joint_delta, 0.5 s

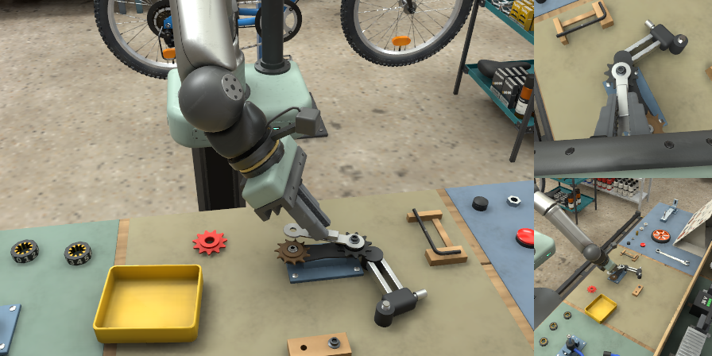R joints 9 30 10 97 -137 -48 -99, 618 114 936, 21 57 -79, 94 -34 0, 12. Torso joints 440. Base. Camera 1128 -21 1426, -78 10 -62, 13 99 -1

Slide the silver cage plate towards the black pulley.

R440414479640588708649488 B500500500
